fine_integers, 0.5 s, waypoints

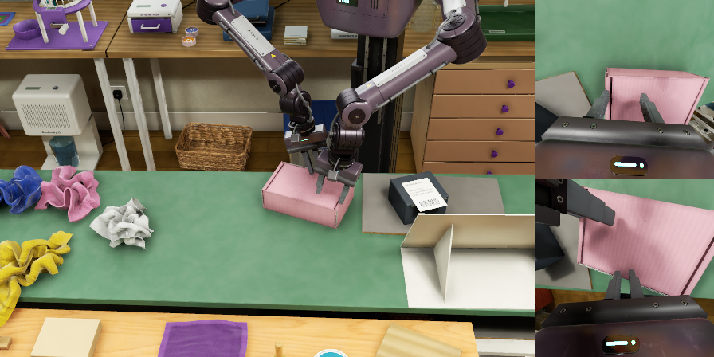R 444 -2 83, 5 29 -96, 34 -90 -26, 14. L 528 77 85, 0 -19 -98, 1 -98 19, 55. Base. Camera 1692 515 1203, -67 -36 -65, -43 90 -5
44419,-207,8265,-28141,-4840,-1383,1362,52836,7743,8519,29543,143,31,5522,0,0,0

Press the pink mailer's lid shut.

45144,-2930,10753,-28131,-6768,-1890,2964,53195,9377,10883,28774,-343,227,3413,8,-19,3
